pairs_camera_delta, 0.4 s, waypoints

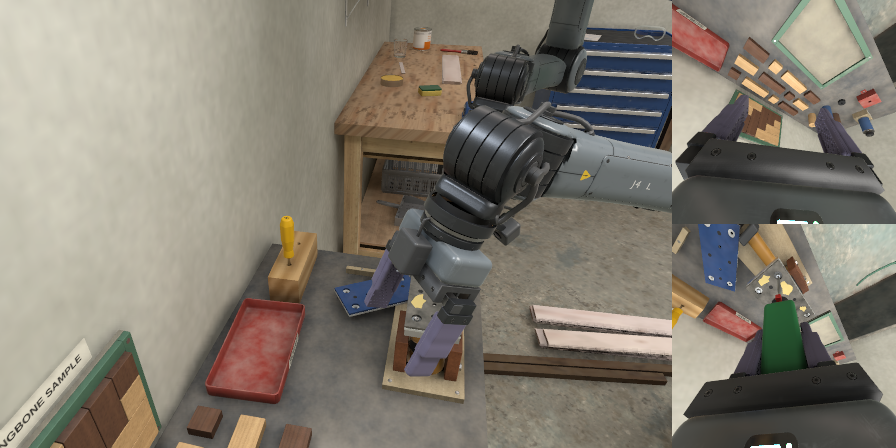R 218 -38 810, -23 94 26, 79 34 -51, 46. L 68 113 509, -35 84 41, 34 52 -79, 94. Base. Camera 1564, 0 -84 -55

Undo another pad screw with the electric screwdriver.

R: position x=+0 y=+3 z=+1 rotation rx=+0.1 ry=-0.2 rz=-0.1 grip=-10 | L: position x=+0 y=+0 z=+0 | base forward=+0 left=+0 turn_left=+0.0
